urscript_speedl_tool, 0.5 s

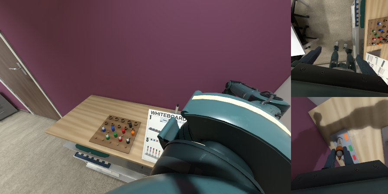R 526 496 508, 0 100 0, -46 0 -89, 24. L -372 187 26, 0 100 0, 61 0 79, 110. Base. Head -52 36. Camera 630, 0 59 81, 100 0 0

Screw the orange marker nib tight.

speedl(in_tool([-0.001, 0.001, 0.000, 0.00, 0.01, 0.01]), a=5) # right
rq_move(165) # right
speedl(in_tool([0.000, 0.000, 0.000, 0.00, 0.00, 0.00]), a=5) # left
rq_move(0) # left
set_base([0.000, 0.000, 0.000])
set_head([0.00, 0.00])
